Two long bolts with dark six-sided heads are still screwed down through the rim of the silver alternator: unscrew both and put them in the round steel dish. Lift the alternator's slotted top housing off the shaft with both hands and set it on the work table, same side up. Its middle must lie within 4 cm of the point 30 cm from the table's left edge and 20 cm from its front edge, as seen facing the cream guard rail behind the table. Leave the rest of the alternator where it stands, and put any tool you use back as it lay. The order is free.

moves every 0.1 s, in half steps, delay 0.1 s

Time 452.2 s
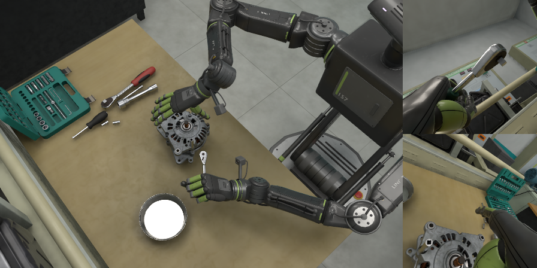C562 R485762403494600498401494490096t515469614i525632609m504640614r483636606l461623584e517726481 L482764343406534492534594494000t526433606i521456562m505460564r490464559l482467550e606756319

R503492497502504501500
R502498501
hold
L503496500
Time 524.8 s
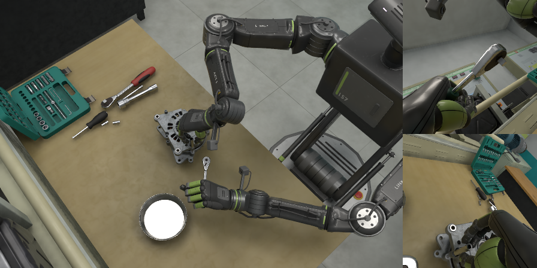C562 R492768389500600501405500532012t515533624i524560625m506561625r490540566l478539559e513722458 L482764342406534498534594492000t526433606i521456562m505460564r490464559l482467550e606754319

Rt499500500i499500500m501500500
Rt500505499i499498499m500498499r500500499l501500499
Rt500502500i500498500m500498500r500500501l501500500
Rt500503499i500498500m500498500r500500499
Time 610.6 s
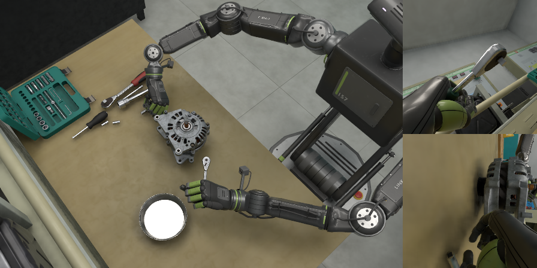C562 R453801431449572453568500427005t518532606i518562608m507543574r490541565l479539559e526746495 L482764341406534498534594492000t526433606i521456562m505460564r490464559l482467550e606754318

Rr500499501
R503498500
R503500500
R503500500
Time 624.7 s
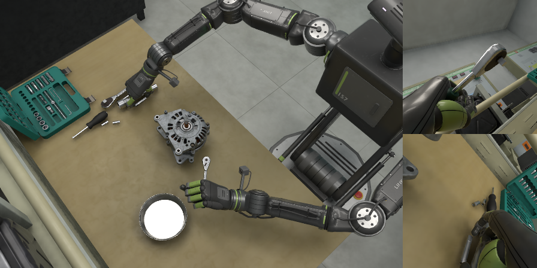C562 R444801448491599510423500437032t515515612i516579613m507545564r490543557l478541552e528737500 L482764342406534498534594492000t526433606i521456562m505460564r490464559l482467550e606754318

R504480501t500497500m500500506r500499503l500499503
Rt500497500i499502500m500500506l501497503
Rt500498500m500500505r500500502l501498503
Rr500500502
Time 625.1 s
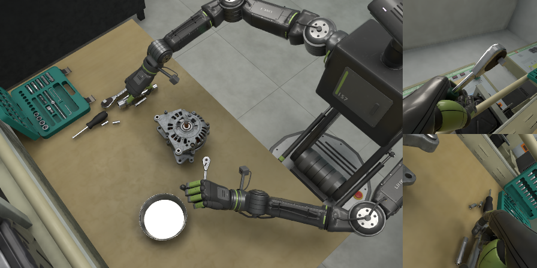C562 R444799448491599510423499437036t515512612i515581613m507544571r490541561l479539556e528736500 L482764342406534498534594492000t526433606i521456562m505460564r490464559l482467550e606754318

R501494498r500500502
R503478497r500500502l500500501
R505460497r500500502l500500501
R508452496r500500502
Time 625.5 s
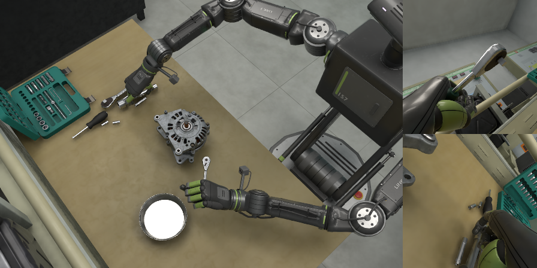C562 R444796448491599510423499437036t515512612i515582613m507544574r490541564l479538558e528735501 L482764342406534498534594492000t526433606i521456562m505460564r490464559l482467550e606754318

R509456495m500500501l500501501
R507472495r500499501
Rr500499501l500501501
hold
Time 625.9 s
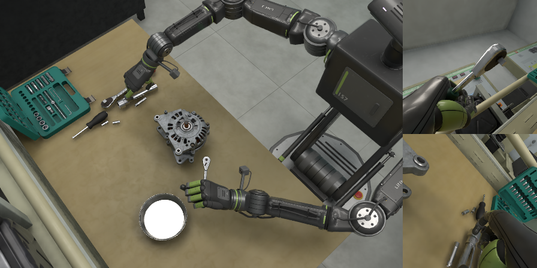C562 R445789447491599510423499437036t515512612i515582613m507544574r490540565l478539559e528734502 L482764342406534498534594492000t526433606i521456562m505460564r490464559l482467550e606754318

hold
R503496500
Rt500498503i501504504m499500504
Rt502491509i503511510m499505522
Rt502484511i503518511m498528544
Rt498481507i507517506m498551543
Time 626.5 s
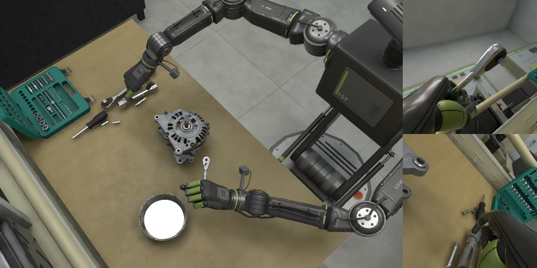C562 R445789447491599510423500437048t516505619i516591621m507545590r490540566l478539560e528734502 L482764342406534498534594492000t526433606i521456562m505460564r490464559l482467550e606754318

Rt499486502i506507502m500549526
Rt500494500i505504500m503533506
Rt500497500m502518500
hold
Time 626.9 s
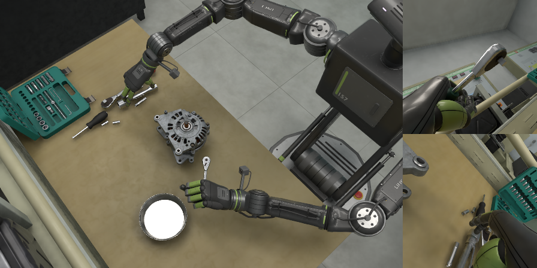C562 R445789447491599510423500437096t516489623i523604625m505600625r490540566l478539560e528734502 L482764342406534498534594492000t526433606i521456562m505460564r490464559l482467550e606754318

hold
R510450488496502499500t500506501i500493501m500493500 L507492501517498501500
R520402475491504495500t500516501i500486501m500488500 L512488504534498502500
R525380469488504496500t500515501i500487500m500488500 L515488504539498503500
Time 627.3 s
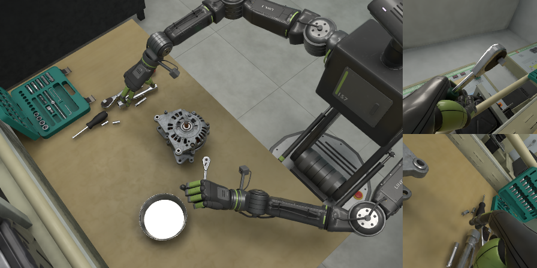C562 R446783445492599508422499437094t515492624i523600625m506602625r490540566l478539560e529732502 L482763342406534500534594500000t526433606i521456562m505460564r490464559l482467550e607757319

R528386466488502496500t500512500i500489500m500488500 L515486504539498503500
R533398460487502494500t500512500i500488500m500488500 L512486504540498502500
R540412450484504492500t500514500i500488500m500488500 L512488507540496502500
R549430440476508488500t500512500i500489500m500488500e495486493 L513488506540496502500e501516508
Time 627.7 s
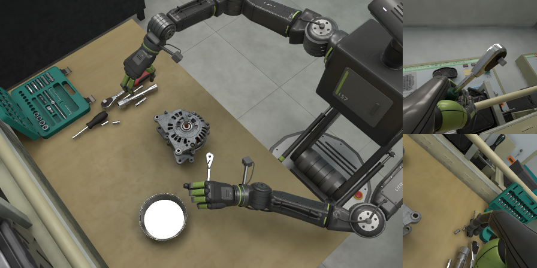C562 R452760437496600499421496439060t515510624i523583626m506586625r490540566l478539560e528729501 L485761343405531508532591528000t526433606i521456562m505460564r490464559l482467550e609762320

R559444427469508485500t500510500i500490500m500488500 L513490506540498502500e501514508
R567454421464508484500t500502500i500495500m500495500 L512490504540498502500e502516510
R570462418464510484500t500502500i500496500m501495500 L512490507539498503500e501520514
R573466417464510484500t500499500i500499500m500499500 L513490506539496503500e501520514
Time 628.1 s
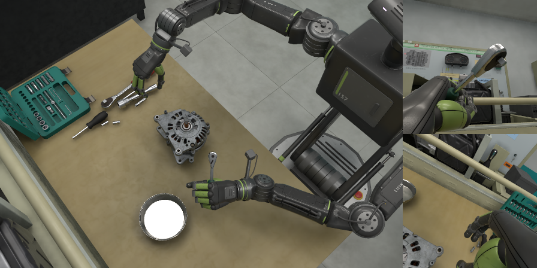C562 R465749420506597476416492446039t515520625i523573625m506574625r490540566l478539560e528728501 L487759345404526515530579554000t526433606i521456562m505460564r490464559l482467550e610765322

R574468416463508482500t500505499i500497499m500497499r500501499l501500499 L513492506540496502500e501520514
R571474416463508482500t500502500i500498500m500499500r500501500l501500500 L512494507540498502500e500518516
R571480416461510481500t500506499i500497499m500497499r500500499l500500499 L512496507539498503500
R571488416458512479500t500501500i500500501m500499500r500500501l500500501 L513496506539498503500
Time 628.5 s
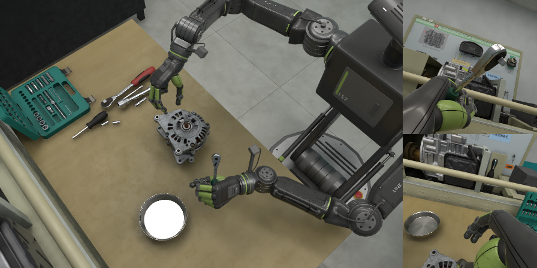C562 R480743401514586451411490456033t515523624i523570625m506572625r490541566l479539559e527728501 L489758347404519519527560576000t526433606i521456562m505460564r490464559l482467550e611770325

R570496418457512480500t500499500i500502500 L513498506540498502500
R570500418457512480500m500501501 L512496507540498502500
R571502416455512479500 L512498507540496502500
R572504415455510479500 L513500506540496502500
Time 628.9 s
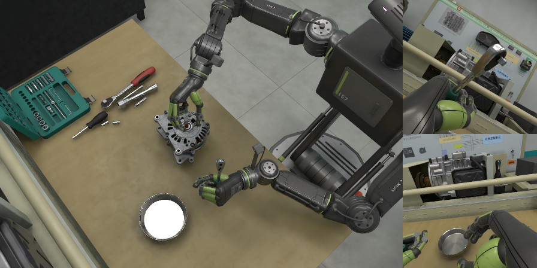C562 R495742382519564426406491468033t515523624i523571625m506571625r490540566l479539560e526732498 L491758348403511522524535590000t526433606i521456562m505460564r490464559l482467550e611774329

R572504415455510479500 L512500507539498503500
R566504419457512480500e478558441 L511500506539498503500
R556504425461510481500e482566434 L512500504540498502500
R539502439470508486500e488562439 L512498507540498502500
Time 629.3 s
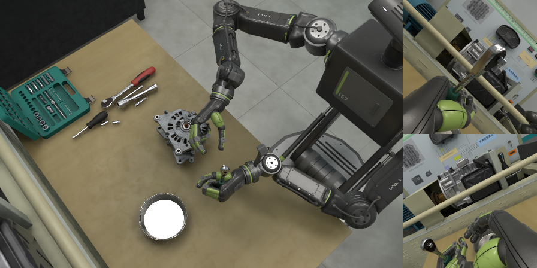C562 R509742364520534408403496478034t515522624i523572625m506571626r490540566l479539560e521744486 L493758349402502522522507597000t526433606i521456562m505460564r490464559l482467550e612779334

R522504454482506490500 L512500507536496501500e499510517
R510502475 L508498506522498502500
R505500491497502500500 L505496504507500501500
L503498500
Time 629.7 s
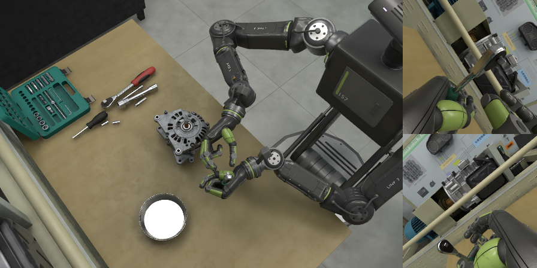C562 R512742355518522404402500481034t515522624i523572625m506571626r490540566l479539560e520751478 L495758351402496520521487597000t526433606i521456562m505460564r490464559l482467550e612780336

hold
hold
hold
L504496501
hold
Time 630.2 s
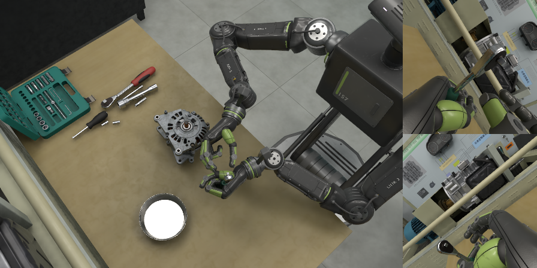C562 R512743355518522404402500482034t515522624i523572625m506571626r490540566l479539560e520751478 L495758351402496520521487597000t526433606i521456562m505460564r490464559l482467550e612780336

L504496501
hold
hold
R508500484500500510500
R514502467500500518500
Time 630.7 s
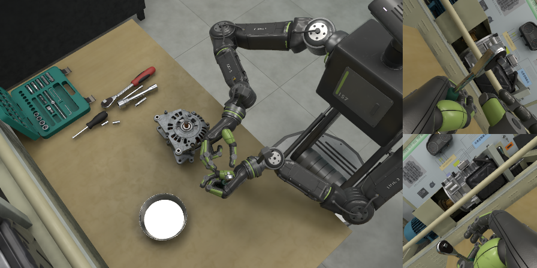C562 R513743354517522404402497482034t515522624i523572625m506571626r490540566l479539560e520752477 L495758351402496520521487597000t526433606i521456562m505460564r490464559l482467550e612780336

R515504466501498514500
R512502473
R506502479 L503496500
R507502482
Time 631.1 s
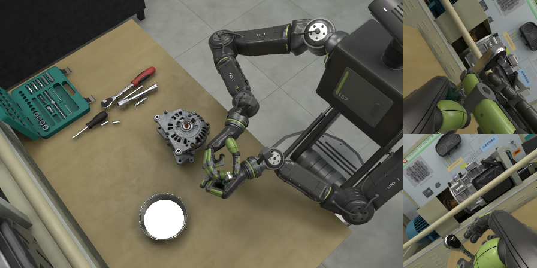C562 R514744348516524404402491481034t515522624i523572625m506571626r490540566l479539560e519755471 L495758351402496520521487597000t526433606i521456562m505460564r490464559l482467550e612780336

R504500488
hold
R503496500
hold
Rt500504500i500496500m500495499
hold
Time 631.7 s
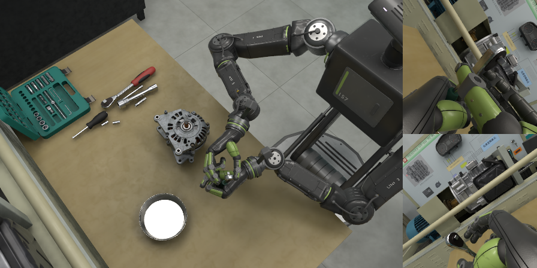C562 R515744347516524404402491481034t515522624i523571625m506571626r490540566l479539560e519755469 L495758351402496520521487597000t526433606i521456562m505460564r490464559l482467550e612780336

R504498498t500504500i500496500m500495500
Rt500504500i500496500m500496500
Ri500496500m500496500
Rt500503500i500496500m500495500
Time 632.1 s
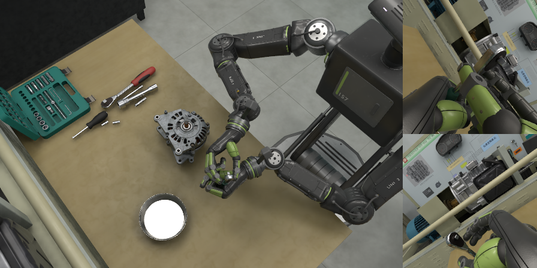C562 R515744347516524404402491481022t515528624i523566625m506565625r490540566l479539560e519756469 L495758351402496520521487597000t526433606i521456562m505460564r490464559l482467550e612780336

Rt500503500i500496500m500496500
Rt500504500i500496500m500496500
Ri500496500m500495500
Rt500504500i500496500
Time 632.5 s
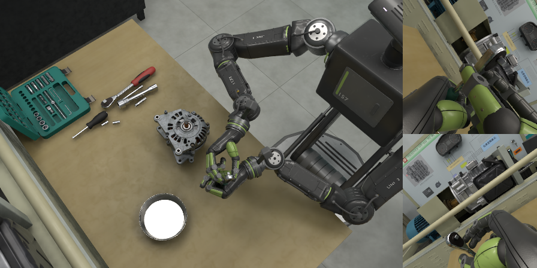C562 R515744347516524404402491481014t515532624i523561625m506559625r490540566l479539560e519756469 L495758351402496520521487597000t526433606i521456562m505460564r490464559l482467550e612780336

Rt500504500i500498500m500495500
Rt500504500i500501500m500495500
Rt499504500m500500499
Rt500506498i500496499m500497498r500500499l500500499
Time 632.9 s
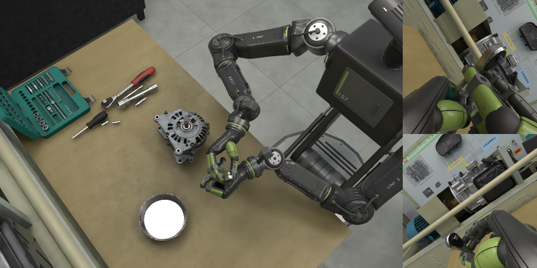C562 R515744347516524404402491481008t515536625i524560625m506557626r490540566l479539560e519756469 L495758351402496520521487597000t526433606i521456562m505460564r490464559l482467550e612780336

Rt502517494i499490497m499491495r500500497l500500497
Rt503526488i497485494m499485492l501500497
Rt504527487i497485494m499485492r500500497
Rt504527487m499485492r500500497l501501498
Rt503527487l501500498
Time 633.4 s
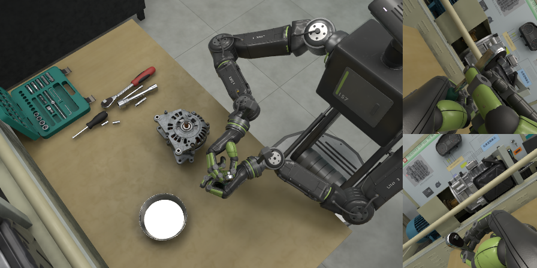C562 R515744347516524404402491481003t516538624i523558625m508555625r490540563l479539557e519756469 L495758351402496520521487597000t526433606i521456562m505460564r490464559l482467550e612780336

Rr500500497l500500498 Lt502485487i500502503m500501502r500500501l502499500
Rr500500497l500500498 Lt492514510i500502504m500500508r500500508l502500507
Lt491522513i501501505m501499508r500500508l502500507
Rm496484492r500501497l500501498 Lt491522512i501499508m500499509r499500509l499501508
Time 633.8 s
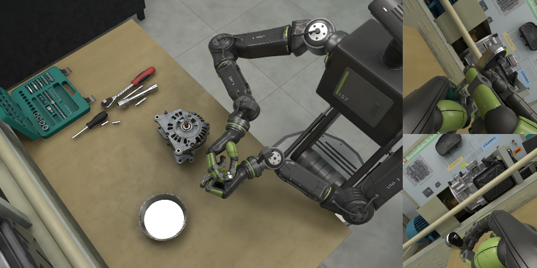C562 R515744347516524404402491481003t516538624i523557625m509555625r490540559l479540554e519756469 L495758351402496520521487597000t523440612i521456565m505461569r490464564l483468555e612780336

Lt495517507i501499508m500498509r498499509l498500508
Li500498507m499497509r499498509l498500508
Rt504527487m504485492r499501499l500501498 Li500498507m500497509r499497509l498499508
Li500497508m500496509r500496509l498498508
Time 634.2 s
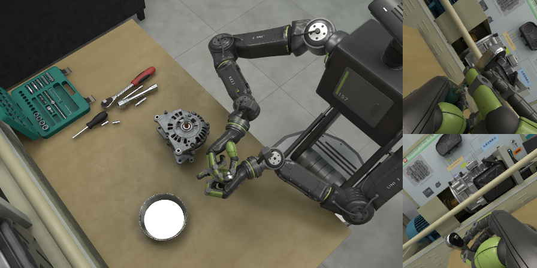C562 R515744347516524404402491481003t515538624i523558625m501554625r490541557l479541552e519756469 L495758351402497520521487597000t516460621i522455574m505458580r489462575l480468565e612780336

Li500496508m500495509r500496509l498497509
Rt503527487r500501499 Li500496508m500494509r500495509l499496508
Li500495507m500494509r500494509l499496508
Li500497506m500493508r500494508l499495508
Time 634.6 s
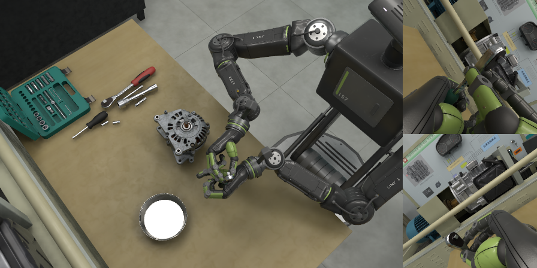C562 R515744347516524404402491481003t516538623i523558625m501555625r490542556l478542551e519756469 L495758351402497520521487597000t516461622i522450585m505452592r488457587l477465576e612780336

Lt500501501i500498505m500492508r500493508l500494508
Rt502527487i498485494r500501500 Li500500504m500491508r500492508l499494507
R501490498 L504500501t499502501i500500504m499491507r500491508l498493507
R497478495 L509504502i500500504m499494506r500491507l498493507
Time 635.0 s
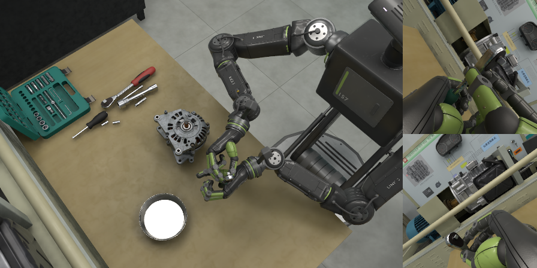C562 R515744347516524404402491481003t515538623i524557625m501555625r490543556l478542551e519755469 L495758351402497520521487597003t516462622i522448591m505442603r488448597l478458586e612780336

R496462492 L507512504t499502501i500499504m500496505r500493506l497492506
R503450490t501527487m503485491e487472481 L503520505i499499504m500498504r500495505l496492506
R506442489e486466479 L501526506t500502501i499499504m500498504r500496504l496492505
R508438491500502500500e486466479 L501530506t500502501i500499504m500498504r500497504l498494504
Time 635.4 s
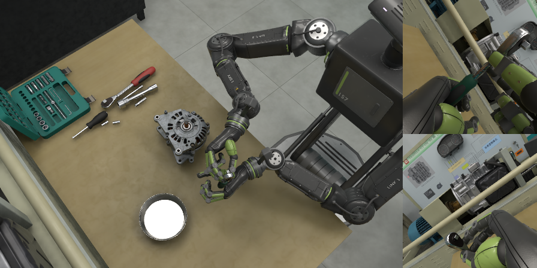C562 R514736345516524404402491481003t515537624i524557625m508555625r490543556l478542551e517750465 L496762352402497520521487597008t515464624i521447597m505436609r488439605l474448594e613782337

R491444511508508496500t501528487i497488495m496488494 L513524500493502502500i500499504m500497504r500497504l499496503
R470460540519516490500 L532520495485506503500i500499504m500497504r500497504l499497503
R447472568528524484500 L550514492476510504500i500499504m500497504r500497504l500497503
R436482582535528482500t504528487m496485492 L561510488469512506500i500499504m500497504r499497504l500497503
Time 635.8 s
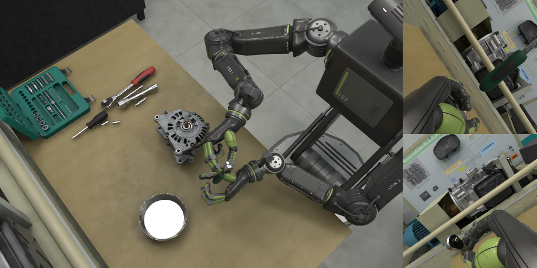C562 R509727350510532406401498489003t513537623i523555624m509555626r490543556l478542551e515740467 L500767352403497524524495597012t515466624i521446602m505433615r488435611l472442599e620785333

R431486588538530482500e501440537 L553506489465514508500i500498504m500497504r499497503l500497503
R428492588539532480500 L535506495464516507500i500498504m500497504r500497503l500497502
R429504587539532480500 L519504502464516507500i500498504m500497504r500496503l500497502
R435520583541532479500t506528487m499483490 L506502508464514507500i500498504m500496503r500496503l501497502
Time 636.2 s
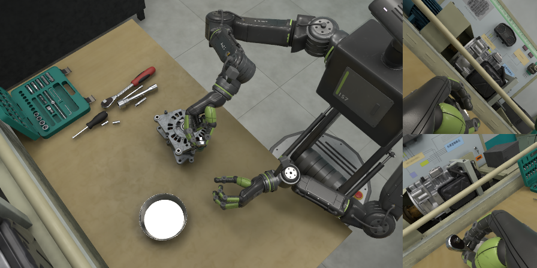C562 R493726369496557418401512513003t513537623i523556624m506556626r490543556l478542551e515730474 L509769350406501534534521592015t515466624i521444608m505429620r488431615l472438602e630785324

R436530582542532480500 L500500510464514507500i500498504m500496503r500496503l501497502
R436534582542534480500 L500500510464516507500i500497504m500496503r500497503l501497502
R437534580542534480500e498480490 L501500508464516507500i500497504m500497503r500496503l500497502e501480477
R435534579542534480500e497480485 L500500510464514507500i500497504r500496502l500496502
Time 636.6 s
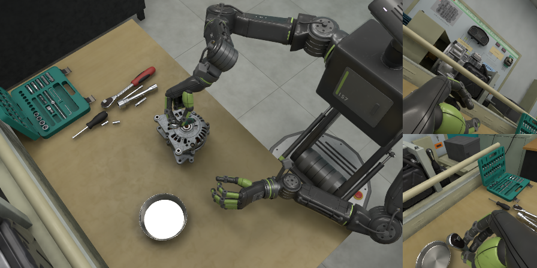C562 R479734388490580440410518540003t514537624i523556625m502554625r490543556l478542551e515725473 L509770353410507544542546578019t515466625i521440613m504423624r488426619l473434605e630782320

R434534581542534480500e497484482 L500500510464514507500i500497503r500497502l500496502
R434536581541532482500e494488472 L500500513464516507500i500496503l500496501
R435540579540530483500e496492476 L501500511462516508500i500496503l499496501
R434546578535528485500e496498476 L500502510464516507500i500496503l499496501
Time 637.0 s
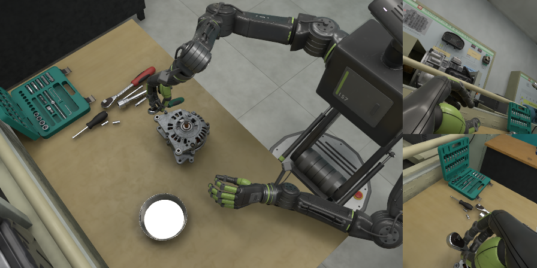C562 R465743407492595469425515565003t515537624i523556625m502554625r490543556l478542551e514723469 L509771356415516550547567558022t515466625i521436618m504422626r488422622l472429607e629777316

R435552579531524487500e497502482 L500498510464516507500i500497503
R438558579526520490500 L500498513464516507500i500496503l500497501
R440562577522518492500 L500498513464514507500i500496503l500497501
R439564574522516492500 L500500513464514507500i500496502l499497501
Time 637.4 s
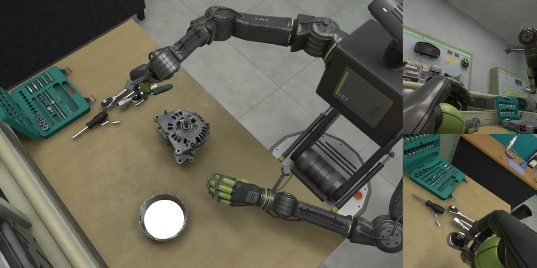C562 R451755424499600490438507579003t515537624i523556625m502554625r490543556l478542551e514724467 L508772358420526554548582532025t515466625i521431622m504422626r488422622l471424609e626768311

R453568557517512495500 L501500511464516507500i500495502l499497501
R475576531510506498500t502528487i498486494 L501500511462516508500i500495502
R490582512504502501500 L501498511462514508500i500496502l500499500
R497584503 L500500516464516507500i500497501
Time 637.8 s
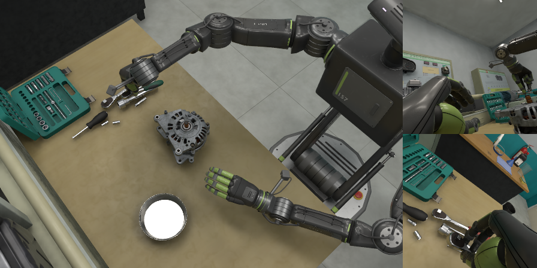C562 R443771435504600499445502583003t515537624i524556625m502554625r490543556l478542551e514730464 L508773361424537554545589502028t515466625i521424625m504422626r488422622l470421610e621758308

R503586500e500534497 L500500516464516507500
R501584498t503528487i496485494m502490495e502532494 L501498514464516507500
R503562500t505520491i495483493e501526493 L501498508472510503500
R503526500e499512494
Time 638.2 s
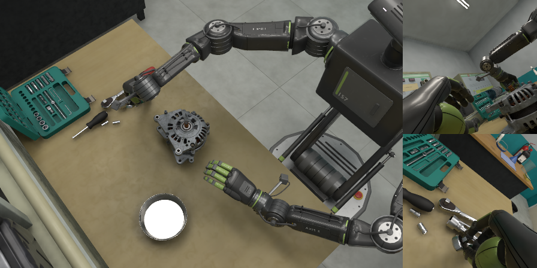C562 R442789435503600500445502583000t513544621i524558625m503546621r490543556l478542551e514737464 L507774363428548551540588474029t515466625i521422625m504422626r488422622l470421609e617748307

L503498503497502500500
hold
Rt504513495i498485494m503497499r500500499
Rt504505499i499490496m503501501l500501500 L503498500
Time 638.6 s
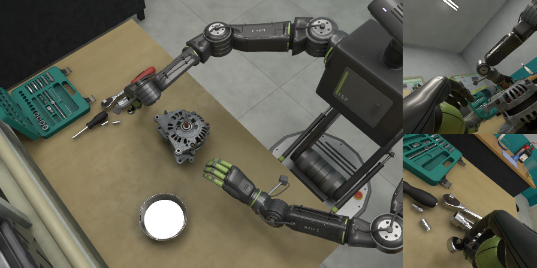C562 R442791435503600500445502583000t513543622i522558626m503546621r490543556l478542551e514737464 L507774364429549550540587470029t515466625i521422625m504422626r488422622l470421609e616747307

hold
Rt502512496i499489496m500499500
R504498498500504500500t502517493i498486495m500498499
R504502498500512500500l500499500
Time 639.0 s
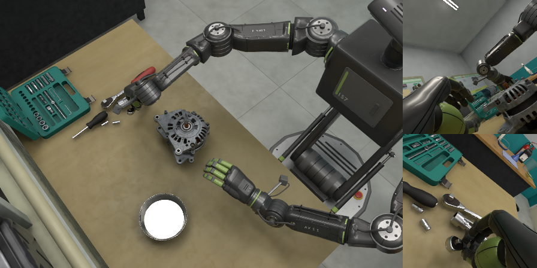C562 R442791435503600500445502583000t515542623i524558626m506546622r490543555l478542550e514737463 L507774364429549550540587471029t515466625i521422625m504422626r488422622l470421609e616747307

R506504499500518500500t502517492i497485494m500496498
R504506501500520500500
R506506499500520500500t502517493
R506506499500520500500i497485494
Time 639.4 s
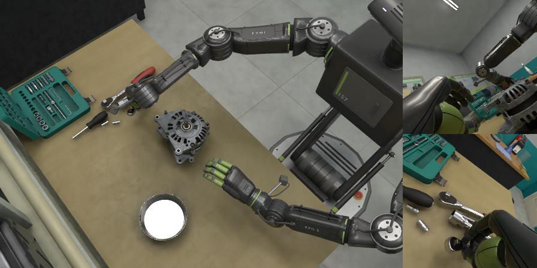C562 R443793435503600499456502590000t516542623i524558626m506546622r490543555l478542550e514738458 L507774364429549550540587471029t515466625i521422625m504422626r488422622l470421609e616747307

R506504499500522500500
R506504499500522500500t502518492i497484494
R506506499499520502500t502519492i496484494m499496498
R506506499500520500500m499495498
